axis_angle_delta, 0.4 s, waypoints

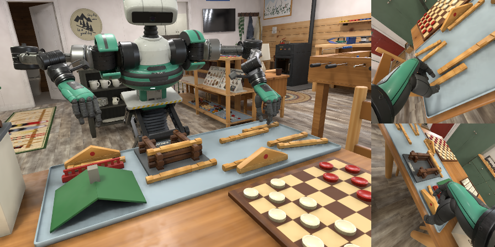R 424 -325 120, 0 0 -100, 82 57 0, 41, tips 15 8 124, 15 85 125, 6 44 74, -10 40 66, -21 39 59. L 532 284 43, 0 0 -100, -100 0 0, 12, tips 15 -27 125, 15 -67 126, 7 -43 74, -10 -40 66, -22 -39 59. Base. Camera 1216 -326 340, -88 36 -32, 40 91 -6

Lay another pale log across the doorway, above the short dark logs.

right gripper: 4.1; thumb: 0.0 0.0 0.0; index: 0.0 0.0 0.0; middle: 0.0 0.0 0.0; ring: 0.0 0.0 -0.1; little: 0.0 0.0 -0.1
left position: 0.0 -0.1 -2.0; rotation: -0.83 -0.55 -0.02 0.7; gripper: 1.3; thumb: 0.0 0.0 0.0; index: 0.0 0.0 0.0; middle: 0.0 0.0 0.0; ring: 0.0 0.0 0.0; little: 0.0 0.0 0.0
base: 0.0 0.0 0.0
